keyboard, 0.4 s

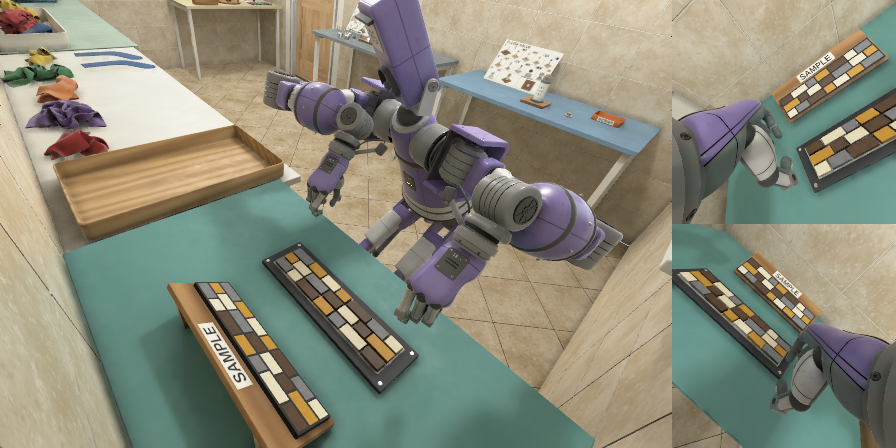R 25 496 637, 0 100 0, -60 0 -80, 20, tips 17 22 106, 17 72 108, 7 43 74, -10 40 66. L 182 446 322, 0 100 0, 75 0 66, 20, tips 16 -22 107, 17 -71 107, 7 -43 74, -10 -41 66. Base. Camera 605, 7 64 76, 99 -10 0

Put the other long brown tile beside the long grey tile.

esc
